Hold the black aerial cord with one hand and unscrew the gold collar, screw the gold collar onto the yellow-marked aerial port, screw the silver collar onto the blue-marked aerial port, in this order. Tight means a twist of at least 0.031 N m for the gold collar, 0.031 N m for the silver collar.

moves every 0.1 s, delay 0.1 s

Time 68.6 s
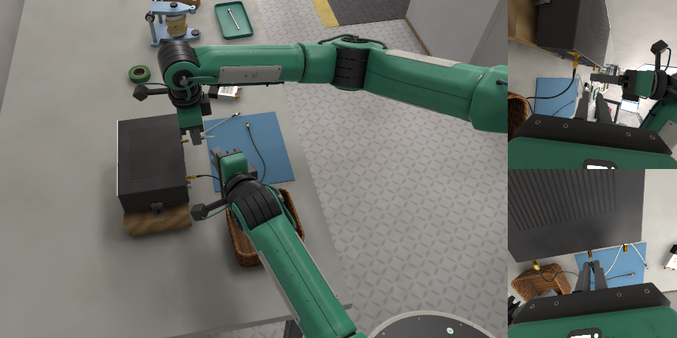C553 R472695421505600501483500599008e559659443 L484686404459533585494406534014e555677277

R496499498
R498498498
R499498498
hold
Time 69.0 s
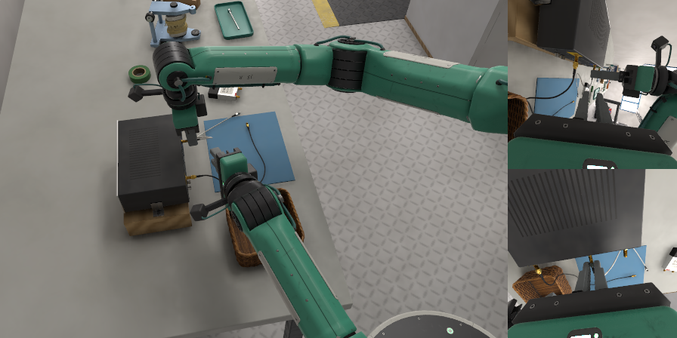C553 R470695421505600501483500598008e557658441 L484686404459533585494406534014e555677277

R500499499
R499499499
hold
R500499498
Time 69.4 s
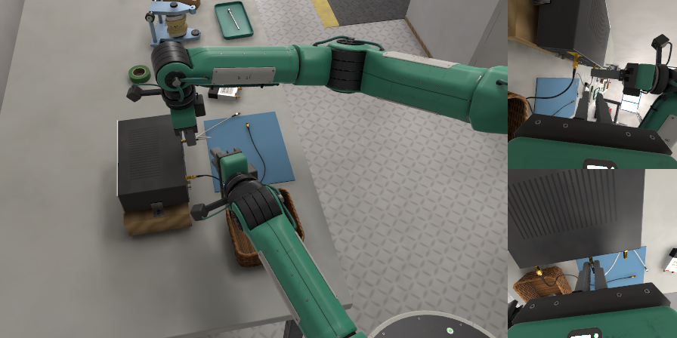C553 R470695421505600501483500599008e556658440 L484686404459533585494406534014e555677277

hold
hold
hold
R500499499493500499500
R500499498486500498500
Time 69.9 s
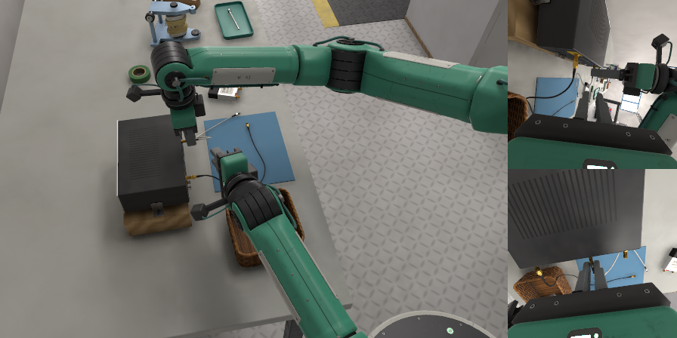C553 R470695421506600501483500599008e556658440 L484686404459533585494406534014e555677277

R500499498483500498500
R500499498483500498500
R500499498484500498500
R500499498485500498500
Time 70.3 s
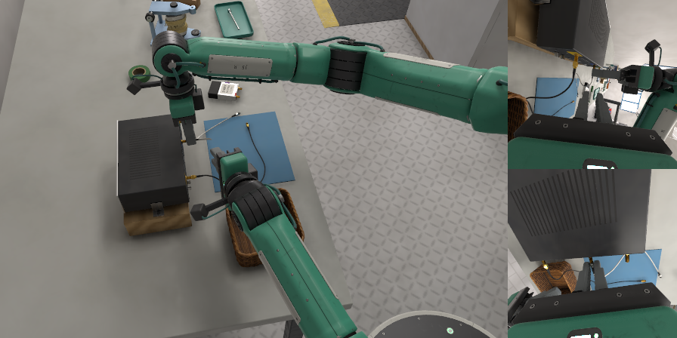C553 R470695421510597478483524596008e556659440 L484686404459533585494406534014e555677277

R502499499491500499500
R503499499
hold
hold
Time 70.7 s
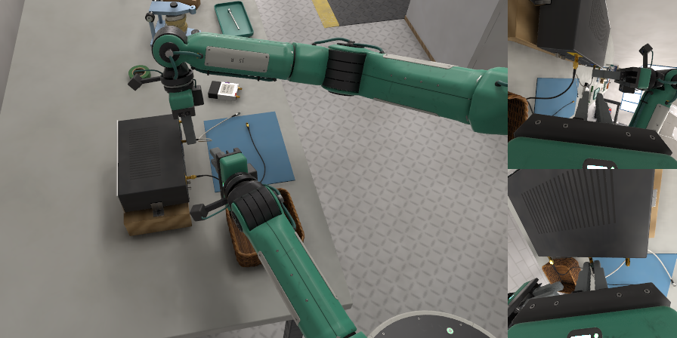C553 R470695421511593464484537591008e556659439 L484686404459533585494406534014e555677277

R503498498499500500510 L502498499
R501498498499500500508
R498498498
R496499497500500500497
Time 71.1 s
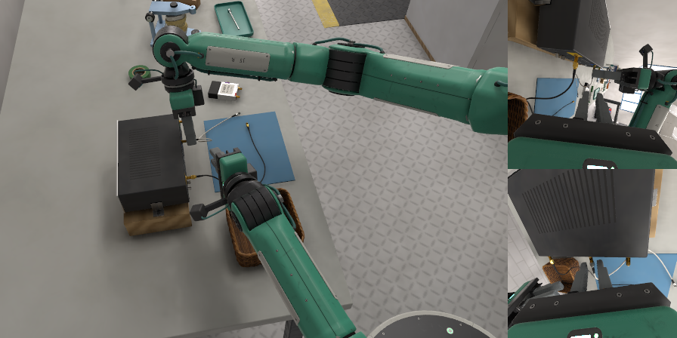C553 R470695421511593464484538591016e556660439 L484686404459533585494406534014e555677277

R498499495
R501499495 L502499499
R502502494
R503507493500500500500
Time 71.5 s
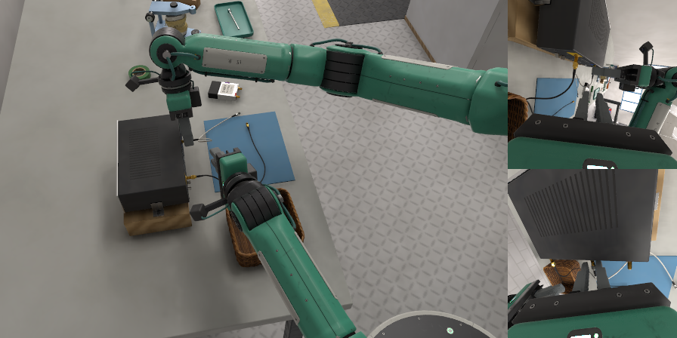C553 R468695420511593464484538591014e555659438 L484686404459533585494406534014e555677277

R503510492
R502510492
R502510492
R503510493
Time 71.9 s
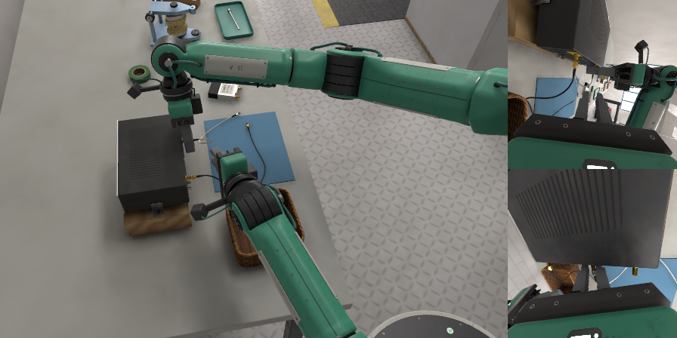C553 R469699418512593464484537591014e555661438 L484686404459533585494406534014e555677277

R502507497
R500503503
R500496505
R500490505
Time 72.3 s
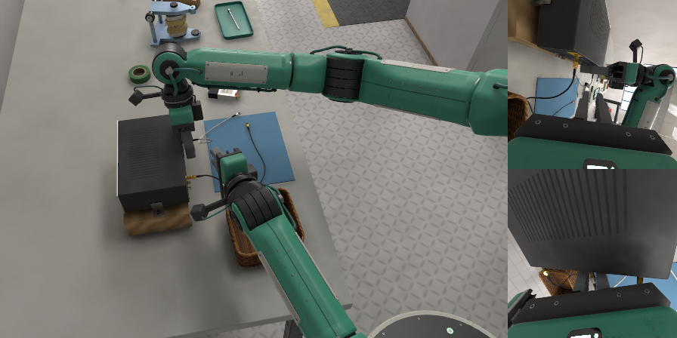C553 R469703417512592464484538591013e555662437 L484686403459533585494406534014e556677277

R500487505
R501486505
R501486505
R501486504
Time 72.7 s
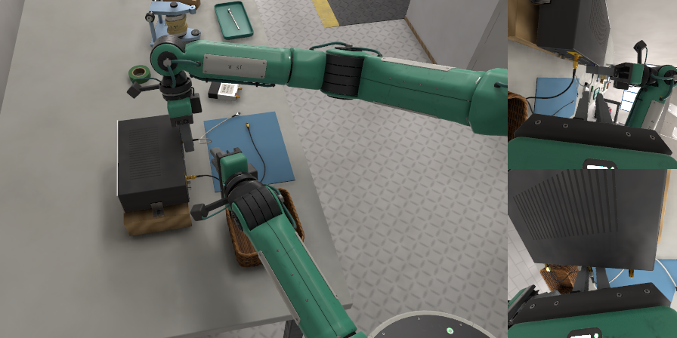C553 R468699419511592464484538591013e555660438 L484686404459533585494406534014e556677277

R501489499
R503494494
R503502492
R503507493
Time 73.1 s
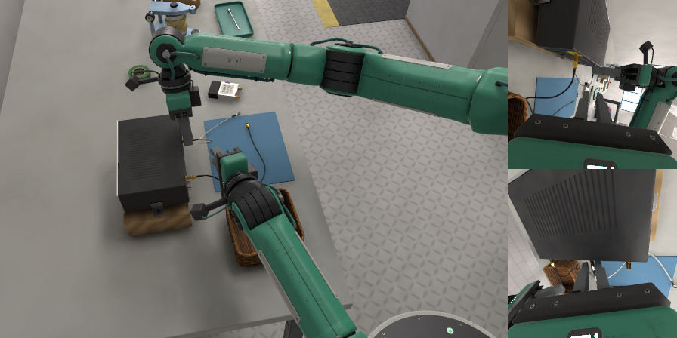C553 R468695420511593464484538591014e555659438 L484686404459533585494406534014e556677277

R503510492
R502510492
R502511491
R503511493
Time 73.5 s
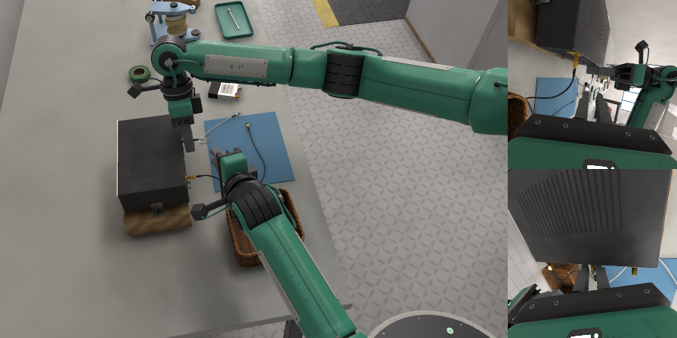C553 R469699418511593464484537591014e555661438 L484686404459533585494406534014e555677277

R502508498
R501503502
R500496505
R500490506
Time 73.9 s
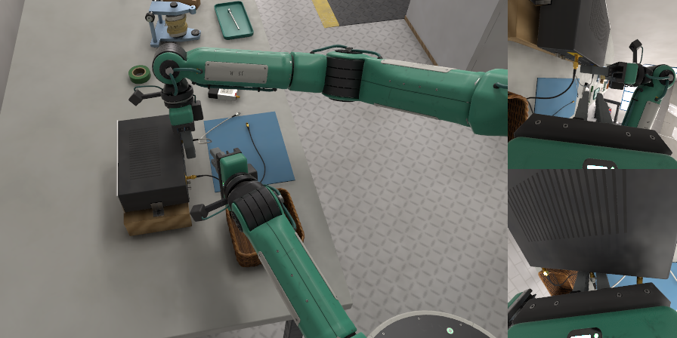C553 R469703417512593464484538591013e556662438 L484686403459533585494406534014e556677277

R500487505
R500486504
R501486505e494496496
R501487504
